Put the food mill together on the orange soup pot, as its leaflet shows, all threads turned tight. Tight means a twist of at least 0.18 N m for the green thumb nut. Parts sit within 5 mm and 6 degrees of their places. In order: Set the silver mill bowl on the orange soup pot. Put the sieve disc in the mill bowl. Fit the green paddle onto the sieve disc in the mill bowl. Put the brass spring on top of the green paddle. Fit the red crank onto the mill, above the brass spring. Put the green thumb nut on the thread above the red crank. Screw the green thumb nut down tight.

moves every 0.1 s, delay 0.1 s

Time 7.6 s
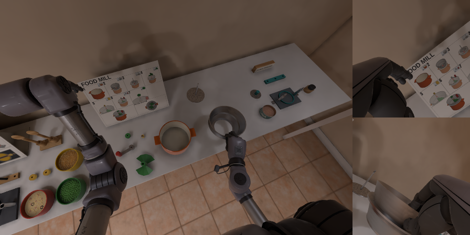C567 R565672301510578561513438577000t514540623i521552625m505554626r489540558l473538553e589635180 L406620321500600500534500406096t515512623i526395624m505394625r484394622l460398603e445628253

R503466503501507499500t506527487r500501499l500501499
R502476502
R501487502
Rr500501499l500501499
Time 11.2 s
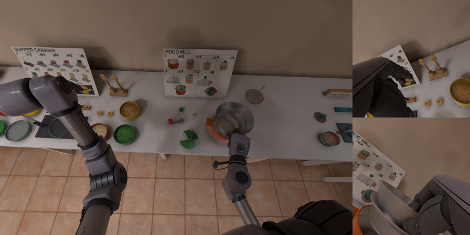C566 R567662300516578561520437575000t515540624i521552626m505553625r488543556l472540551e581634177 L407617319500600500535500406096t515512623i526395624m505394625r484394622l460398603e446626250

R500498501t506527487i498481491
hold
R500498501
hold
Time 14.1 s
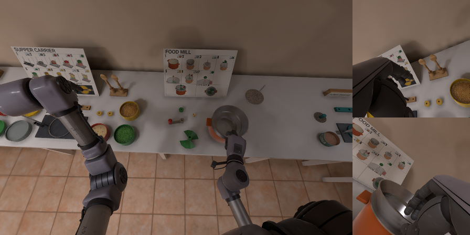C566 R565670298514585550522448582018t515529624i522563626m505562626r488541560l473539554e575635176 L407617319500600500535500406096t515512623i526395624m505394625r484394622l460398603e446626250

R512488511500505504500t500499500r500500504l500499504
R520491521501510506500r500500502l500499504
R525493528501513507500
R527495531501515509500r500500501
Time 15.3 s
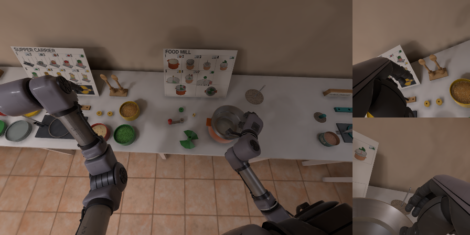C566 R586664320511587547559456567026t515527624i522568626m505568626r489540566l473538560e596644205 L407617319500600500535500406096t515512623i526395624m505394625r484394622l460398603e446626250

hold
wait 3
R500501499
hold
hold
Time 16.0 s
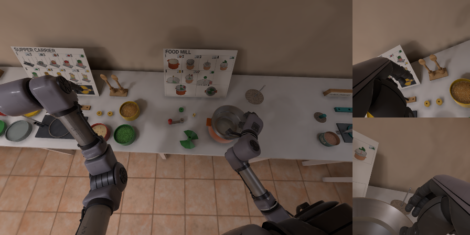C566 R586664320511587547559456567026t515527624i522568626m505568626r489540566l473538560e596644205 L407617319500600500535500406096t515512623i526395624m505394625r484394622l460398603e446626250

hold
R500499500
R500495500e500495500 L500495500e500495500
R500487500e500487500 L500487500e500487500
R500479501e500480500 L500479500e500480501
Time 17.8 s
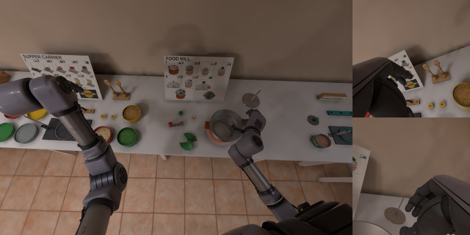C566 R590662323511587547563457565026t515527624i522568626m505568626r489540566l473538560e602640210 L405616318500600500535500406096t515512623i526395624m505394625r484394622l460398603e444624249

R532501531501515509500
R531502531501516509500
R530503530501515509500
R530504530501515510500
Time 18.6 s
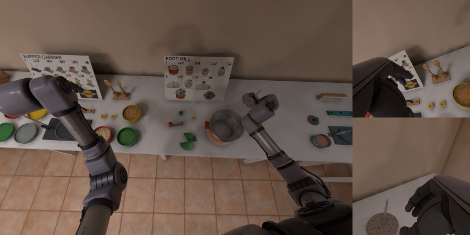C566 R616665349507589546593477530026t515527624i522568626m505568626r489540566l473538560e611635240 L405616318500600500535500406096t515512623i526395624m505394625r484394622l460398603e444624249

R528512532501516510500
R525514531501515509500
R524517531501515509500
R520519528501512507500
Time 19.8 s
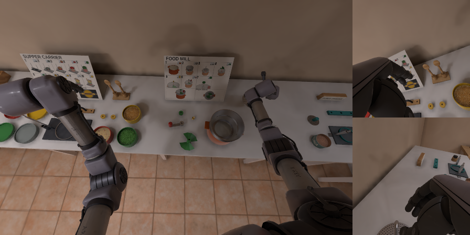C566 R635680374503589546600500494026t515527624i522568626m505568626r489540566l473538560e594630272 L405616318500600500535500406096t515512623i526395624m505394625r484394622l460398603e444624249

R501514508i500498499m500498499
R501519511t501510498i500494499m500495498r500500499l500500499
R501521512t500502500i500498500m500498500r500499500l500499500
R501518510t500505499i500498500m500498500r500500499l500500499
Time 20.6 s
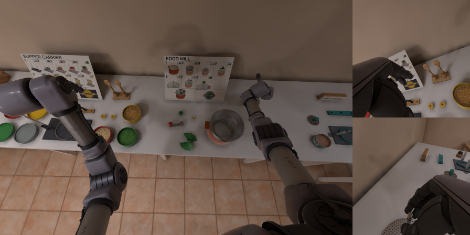C566 R635691380503589546600500494018t515531624i522563625m505564625r489540566l473538560e584624285 L405616318500600500535500406096t515512623i526395624m505394625r484394622l460398603e444624249

Rm500500499
Rt500502500m500497499
Rt500505500i500496501m500494500
Ri500496500m500495500
Rt500505500i500495500m500495500
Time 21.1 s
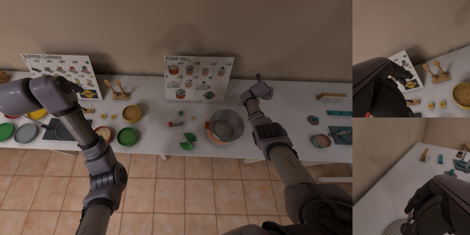C566 R635691380503589546600500494013t515533624i522562626m505560625r489540566l473538560e584624285 L405616318500600500535500406096t515512623i526395624m505394625r484394622l460398603e444624249

Rt500504500i499494500m500495500
Rt500502500m500495500
Rt500499500i499494500m500495500
Rt500502499i500498499m500499499
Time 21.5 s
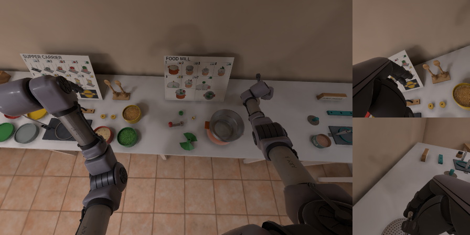C566 R635691380503589546600500494004t515536625i521556626m505555626r489540566l473538560e584624285 L405616318500600500535500406096t515512623i526395624m505394625r484394622l460398603e444624249

Rt500507498i500498499m500498499r500500498l500500498
Rt500507498m500499499r500500497
Rt500505499r500500497l500500497
Rm500498499r500500497
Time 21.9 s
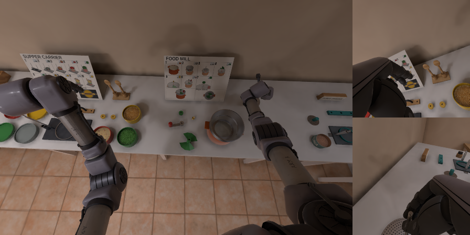C566 R637695381502589546600500495002t515537624i521554625m505555626r489540564l473538558e586627286 L407619317500600500535500406096t515512623i526395624m505394625r484394622l460398603e447628249

Ri500498499r500500497l500500498
Rm500497498l500501498
Rr500501498
Rt500505499l500501498
Rr500501499
Rt501505498
Rm500497499r500500499l500500499
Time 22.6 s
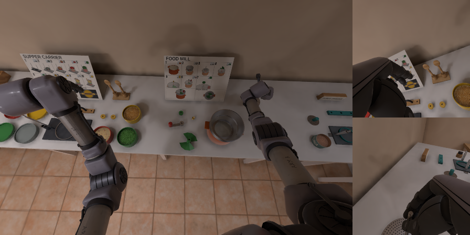C566 R635691380503589546600500494001t515538625i521554625m505554625r488541560l473539554e584624285 L405616318500600500535500406096t515512623i526395624m505394625r484394622l460398603e444624249

Rt501505498
Ri500498499
hold
R500499500t500506499r500501499
R500491500l500501499
R500481500t500506498
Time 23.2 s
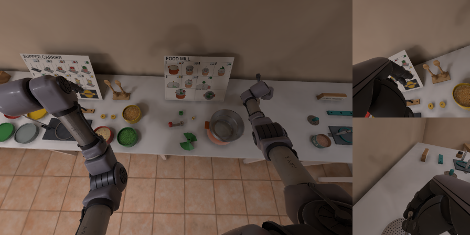C566 R635691380503589546600500494001t515538624i521554625m505554625r488542558l473539553e584624285 L405616318500600500535500406096t515512623i526395624m505394625r484394622l460398603e444624249

R497470496m500496498
R491464490500499500500i500497499r500500499
R484461481500497500500
R478462474500495500500
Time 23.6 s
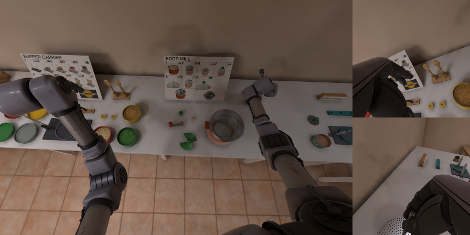C566 R632678377503589546600500495001t515538624i521553624m505554625r488542558l472540552e591629277 L405616318500600500535500406096t515512623i526395624m505394625r484394622l460398603e444624249

R474464469500494500500
R472466468500494500500
R472469468499494501500
R472470468499493501500
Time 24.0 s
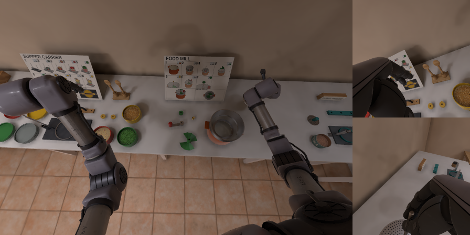C566 R621663364499588547600499503001t515538624i521553624m505554625r488542557l472540552e602633261 L405616318500600500535500406096t515512623i526395624m505394625r484394622l460398603e444624249

R472471467500493500500
R471472467500494500500
R474476471500495501500
R478479475500496501500
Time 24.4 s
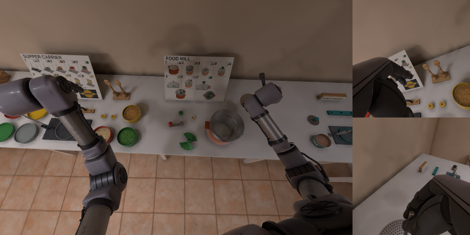C566 R609651350495588546599499512001t515538624i521553624m505554625r488542557l472540552e611632251 L405616318500600500535500406096t515512623i526395624m505394625r484394622l460398603e444624249

R484485481
R489490487
R495495494
hold
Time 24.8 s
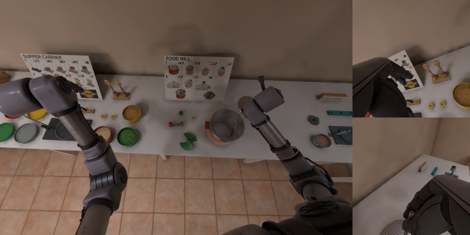C566 R605649344493588546599500515001t515538624i521553624m505554625r488542557l472540552e616635248 L407619317500600500535500406096t515512623i526395624m505394625r484394622l460398603e447628249

hold
R500500501
hold
hold
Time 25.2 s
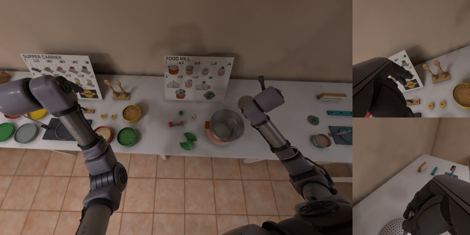C566 R603646343493589546599500515001t515538624i521553624m505554625r488542557l472540552e614631247 L405616318500600500535500406096t515512623i526395624m505394625r484394622l460398603e444624249

B498508500
B494522499
B489537499
B485548499
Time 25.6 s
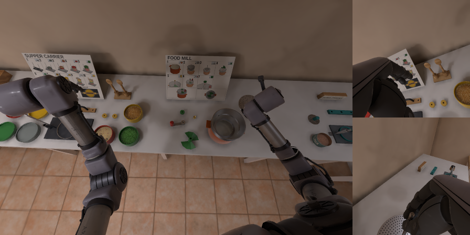C566 R602648341493589546599500515001t515538624i521553624m505554625r488542557l472540552e615633246 L405618315500600500535500406096t515512623i526395624m505394625r484394622l460398603e446626247

B483554499
B484555499
B485551499
B488540499
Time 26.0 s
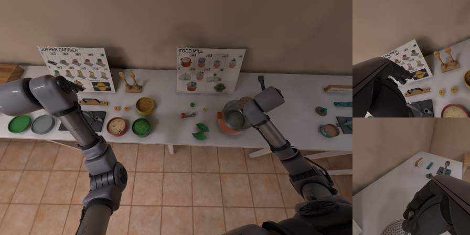C566 R602644338494589546599500514001t515538624i521553624m505554625r488542557l472540552e614630244 L404614315500600500534500406096t515512623i526395624m505394625r484394622l460398603e445623248

B492527499
hold
hold
hold
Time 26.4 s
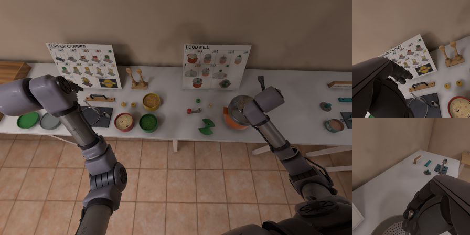C566 R606647341494589546599500513001t515538624i521553624m505554625r488542557l472540552e615632244 L408616318500600500533500406096t515512623i526395624m505394625r484394622l460398603e446625249

hold
hold
Rt501506498i500499500
hold
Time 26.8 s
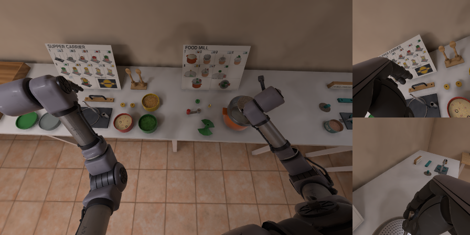C566 R606648345493589546599500515000t515538624i521553624m505554625r488542557l472540552e617633248 L409618319500600500535500406096t515512623i526395624m505394625r484394622l460398603e448627250

hold
R499508500
R497518500
R496528500500499500500
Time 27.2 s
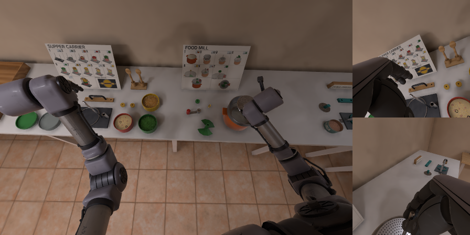C566 R606650345493589546599500515000t516538624i521553625m505554625r488542557l472540552e616634248 L409618319500600500535500406096t515512623i526395624m505394625r484394622l460398603e448627250

R496530501
R498526501
R498518500
R500509500
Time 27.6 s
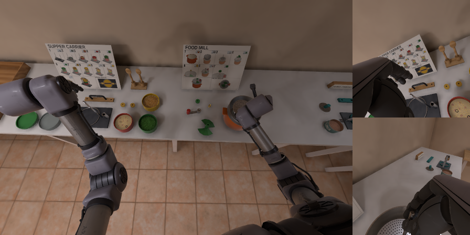C566 R604662345493589546599500516000t516538624i521553625m505554625r488542557l472540552e609640244 L409618319500600500535500406096t515512623i526395624m505394625r484394622l460398603e448627250

hold
hold
hold
hold
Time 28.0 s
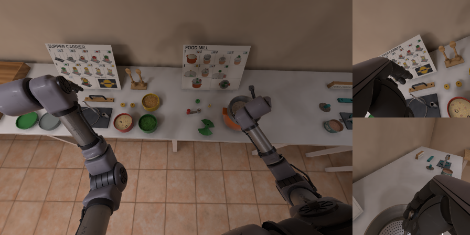C566 R604663345493589546599500516000t516538624i521553625m505554625r488542557l472540552e608641243 L409618319500600500535500406096t515512623i526395624m505394625r484394622l460398603e448627250

R500506501499500498500
R501514501499500496500
R500519501499500494500
R501518500499500493500
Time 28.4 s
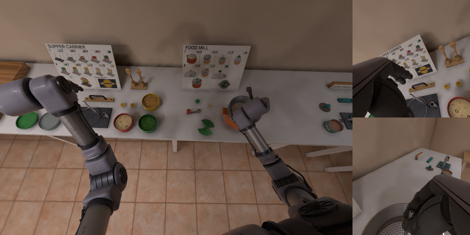C566 R605667345496589545599496516000t516538624i521553625m505554625r488542557l472540552e605643243 L409618319500600500535500406096t515512623i526395624m505394625r484394622l460398603e448627250

R500517501499500494500
R500517500500500496500
R500515500
R500513500500500499500
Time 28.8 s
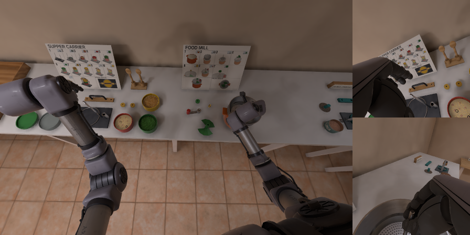C566 R605675345503590544598489516000t516538624i521554625m505554625r488542557l472540552e599646241 L409618319500600500535500406096t515512623i526395624m505394625r484394622l460398603e448627250

R500507500
hold
hold
hold
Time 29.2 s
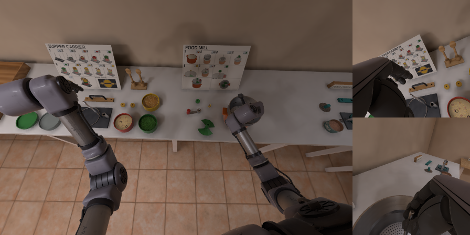C566 R605677345504590544598488516000t516538624i521554625m505554625r488542557l472540552e597647241 L409618319500600500535500406096t515512623i526395624m505394625r484394622l460398603e448627250

Rt500502499m500498499
R500498500t499500500i500499500m500499500
R500497501t500499500i500501500m500501500
R500496501
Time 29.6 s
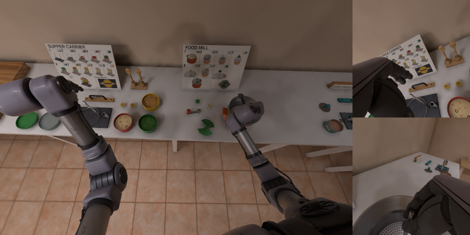C566 R605677345503590544598488516002t515537624i521554625m505554625r488542557l472540552e597647241 L409618319500600500535500406096t515512623i526395624m505394625r484394622l460398603e448627250

R500496500i500502500m500502500
R501495499t500499500i500502500
R500489496t500495500i501506500m500505500
R499482491t500490500i501510500m500509500r500499504l500499503
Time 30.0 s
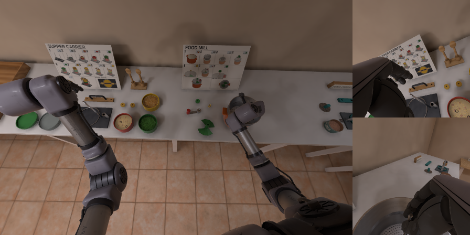C566 R605675345503590544598489516005t516536624i521556625m505556625r488542557l472540552e598647241 L409618319500600500535500406096t515512623i526395624m505394625r484394622l460398603e448627250

R493477485500499500500t500488500i501512500m500512500r500498506l500498505
R486478480499497501500t500488500i501512500m500512500r500498506l500498505
R473489478499492502500i501509500m500509500r500499505l500499504
R462501477498487502500
